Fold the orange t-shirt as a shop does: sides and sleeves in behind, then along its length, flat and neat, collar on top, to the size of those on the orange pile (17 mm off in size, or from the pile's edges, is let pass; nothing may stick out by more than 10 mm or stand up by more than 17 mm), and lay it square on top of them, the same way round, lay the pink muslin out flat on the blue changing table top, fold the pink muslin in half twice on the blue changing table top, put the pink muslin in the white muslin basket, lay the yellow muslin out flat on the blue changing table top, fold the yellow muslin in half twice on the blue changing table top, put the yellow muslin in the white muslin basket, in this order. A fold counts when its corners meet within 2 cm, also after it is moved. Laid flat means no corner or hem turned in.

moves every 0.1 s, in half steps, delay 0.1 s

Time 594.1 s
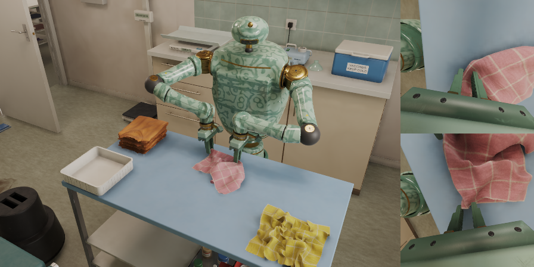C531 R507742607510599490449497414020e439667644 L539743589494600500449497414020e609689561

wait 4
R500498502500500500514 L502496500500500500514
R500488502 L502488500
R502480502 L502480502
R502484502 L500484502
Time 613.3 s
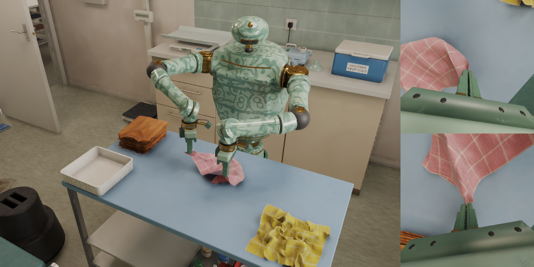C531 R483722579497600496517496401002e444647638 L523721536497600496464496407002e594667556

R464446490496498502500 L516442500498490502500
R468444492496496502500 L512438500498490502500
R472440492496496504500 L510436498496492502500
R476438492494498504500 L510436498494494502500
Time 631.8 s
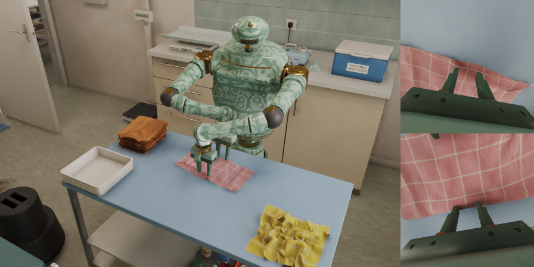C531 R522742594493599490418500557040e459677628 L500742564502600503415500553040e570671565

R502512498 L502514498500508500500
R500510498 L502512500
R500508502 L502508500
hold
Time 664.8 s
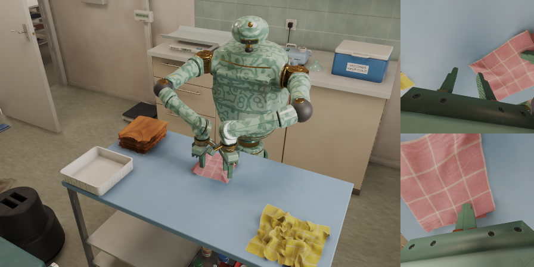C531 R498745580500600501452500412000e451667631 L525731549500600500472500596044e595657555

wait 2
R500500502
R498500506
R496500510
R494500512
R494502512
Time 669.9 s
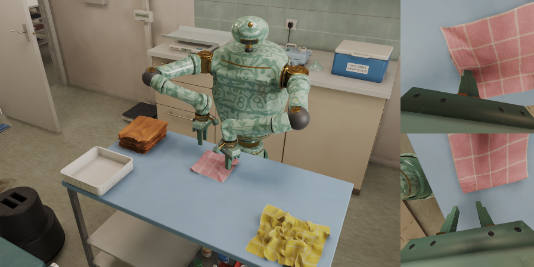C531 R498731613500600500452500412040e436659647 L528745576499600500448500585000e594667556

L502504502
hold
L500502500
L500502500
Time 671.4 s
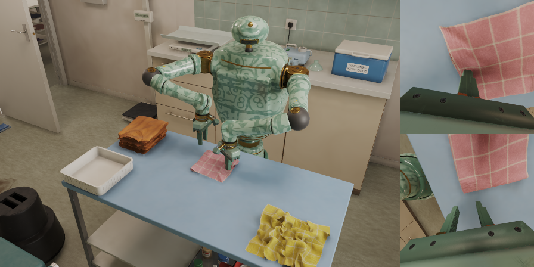C531 R498731613500600500452500412040e436659647 L528746576499600500448500585000e593668556

L504502506
L504502510
L506502512
L506502512
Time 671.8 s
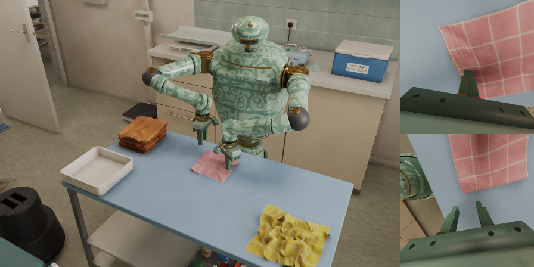C531 R498731613500600500452500412040e436659647 L528746577499600499448500585000e594668556

L506502510
L506502512
L506502512
L506502510
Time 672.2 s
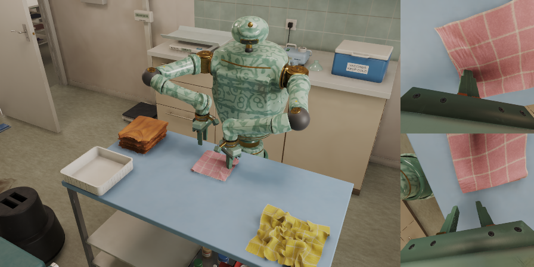C531 R498731613500600500452500412040e436659647 L529746579499600499448500585000e594668556

L506502510
L506502508
L504502506
L504502504
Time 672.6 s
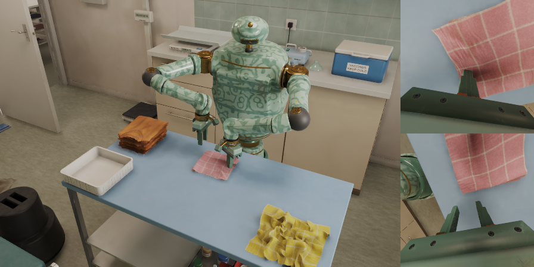C531 R498731613500600500452500412040e436659647 L530746580499600499448500585000e594668556

hold
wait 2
L500502504
L500502506
L498502508
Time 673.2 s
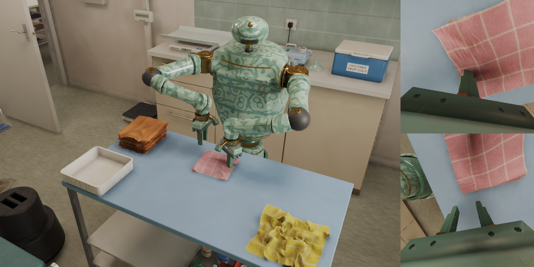C531 R498731613500600500452500412040e436659647 L530746581499600499448500585000e594668556

L498502510
L496502510
L496502510
L496502510
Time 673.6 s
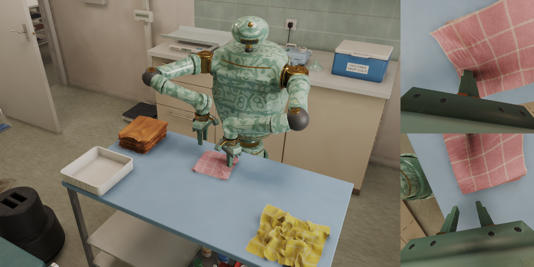C531 R498731613500600500452500412040e436659647 L529746582499600499448500585000e593668556

L496502510
L498502508
L498502508
hold
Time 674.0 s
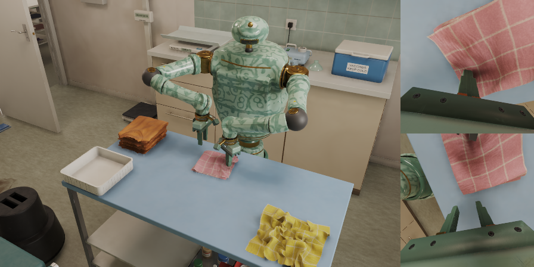C531 R498731613500600500452500412040e436659647 L529746584499600499448500585000e592668556

hold
hold
hold
L500488502
L500476500502502498500
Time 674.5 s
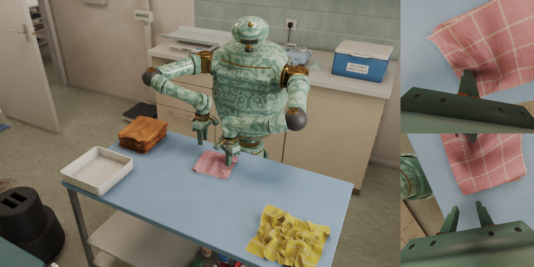C531 R498731613500600500452500412040e436659647 L528746584499600499448500585000e592668556

L498470490502506498500
L494470476500512498500
L490478452500520500500
L488490434500524500500
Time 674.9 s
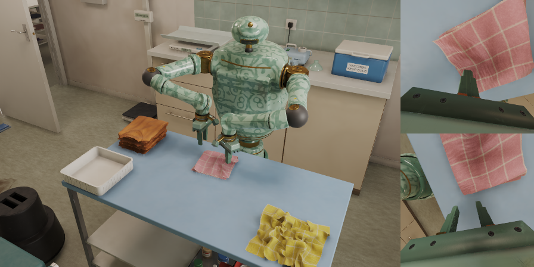C531 R498731613500600500452500412040e436659647 L527740581501600500454500589000e592664556

L488504432500526500500
L490512442500524500500
L492518466500516502500
L496520486500508502500
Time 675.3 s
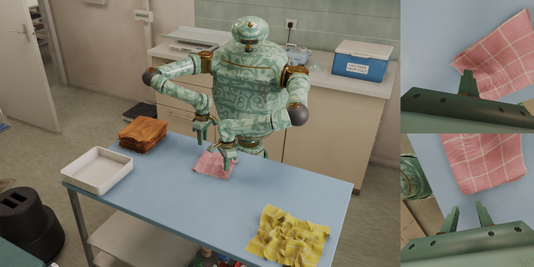C531 R498731613500600500452500412040e436659647 L525741567501600500470500595000e592662556

L498516496
L500510500
hold
hold
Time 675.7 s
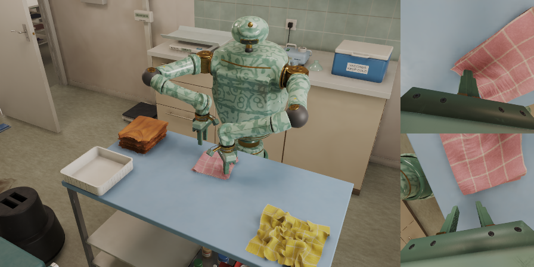C531 R498731613500600500452500412040e436659647 L525744566500600501472500596000e592664556

L500500500
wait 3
L500500502
L500502502
L500504500
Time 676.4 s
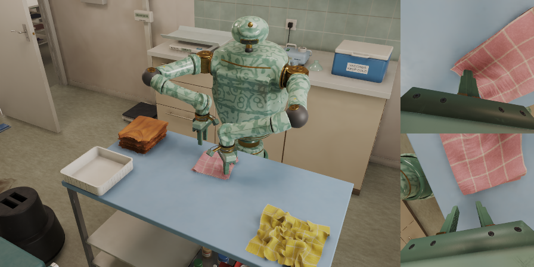C531 R498731613500600500452500412040e436659647 L525744566500600500472500596000e592665556

hold
L502502502
L502502502
L500502500
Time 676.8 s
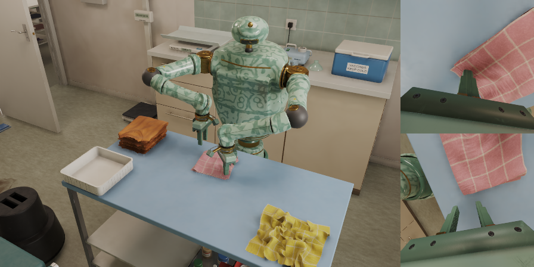C531 R498731613500600500452500412040e436659647 L525745566500600500472500596000e592665556

L500502500
L500502502
L500502502
hold
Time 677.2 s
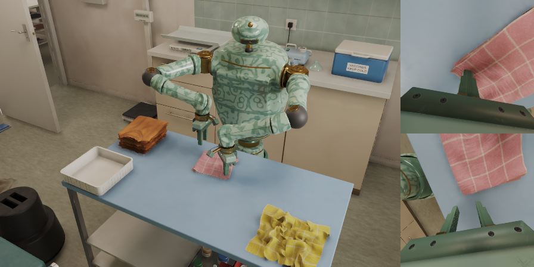C531 R498731613500600500452500412040e436659647 L525746566500600500472500596000e592665556

L500502500
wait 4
L498502500
L494502498
L490502498
L488502498
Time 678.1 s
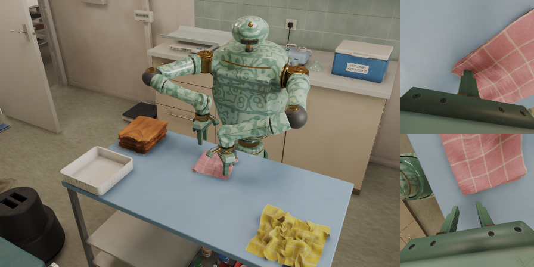C531 R498731613500600500452500412040e436659647 L524746566500600500472500596000e591665556

L488502496
L490502496
L490502496
L490502496
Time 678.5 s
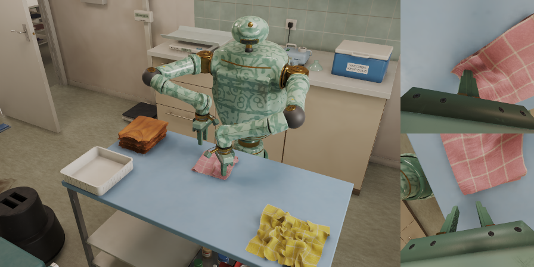C531 R498731613500600500452500412040e436659647 L522746566500600501472500596000e589666557

L492502498
L494502498
hold
hold
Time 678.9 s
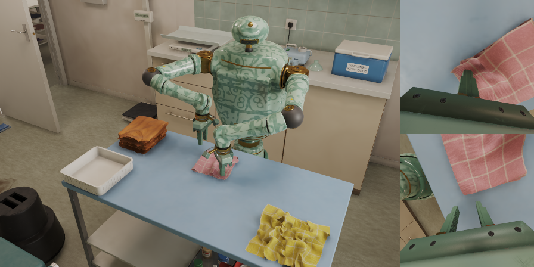C531 R498731613500600500452500412040e436659647 L520746565500600500472500596000e588666557

hold
L500486500
L498474500498498500520
L486466498498484500500
L474468496500470500540
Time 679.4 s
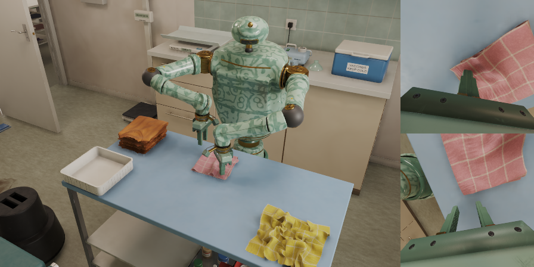C531 R498731613500600500452500412040e436659647 L520743565500600500471500596000e588664557

L462476494500464500500
L456490494500462500504
L460500496500462500500
L472506496500466500500
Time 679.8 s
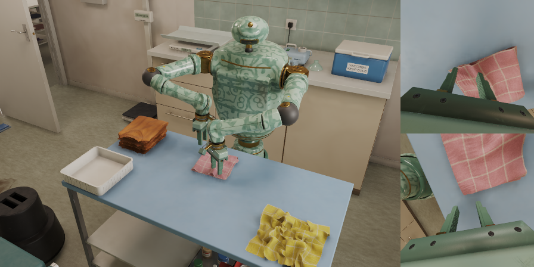C531 R498731613500600500452500412040e436659647 L513739564500600500449500586044e582663559

L484510498500478502500
L494512500
hold
hold
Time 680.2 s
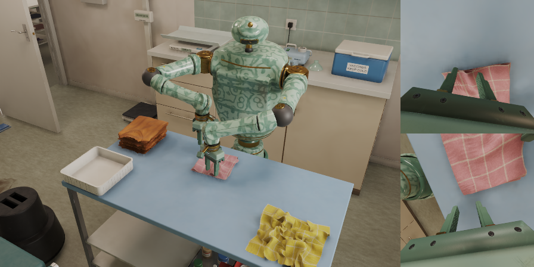C531 R498731613500600500452500412040e436659647 L509741563500600500435500576044e578666560

hold
L498500498498486500510
L494502498498472500516
L494506498500470500500
